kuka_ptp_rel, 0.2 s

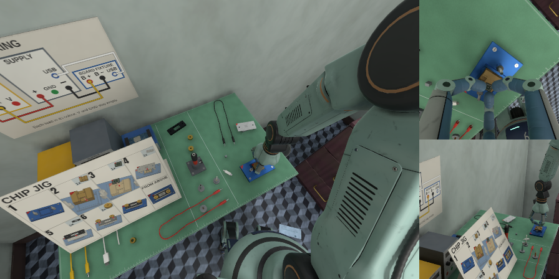R joints -7 24 134 -3 15 151, 322 42 44, -1 0 -100, -77 -63 1, 13, tips 0 -15 132, 13 7 132, -12 7 132. Torso joints 277. Base. Camera 38 219 709, 49 7 -87, 13 -99 0

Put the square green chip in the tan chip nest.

PTP_REL {A1 -0.10, A2 1.79, A3 0.65, A4 -0.67, A5 -2.47, A6 4.87}
GRIP(0.0)
